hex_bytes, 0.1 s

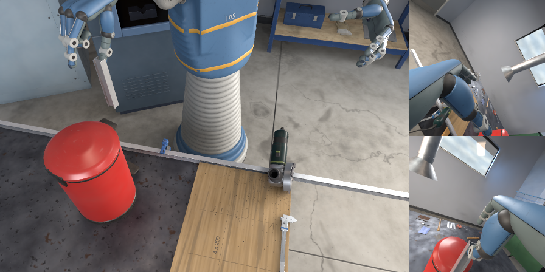R -348 570 750, -18 86 -48, -47 -51 -72, 57, tips 27 18 198, 26 132 200, 10 70 120, -19 65 106. L 513 608 937, -88 8 -46, -47 -25 85, 154, tips 26 17 196, 37 -167 199, 7 -168 200, -22 -169 194. Camera 2071, 0 78 62, 100 0 0

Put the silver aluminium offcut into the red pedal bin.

8387F482182C7F1860A648008008008007E6800800800800800800800802804807800800800000800800800800800800800800800800800800
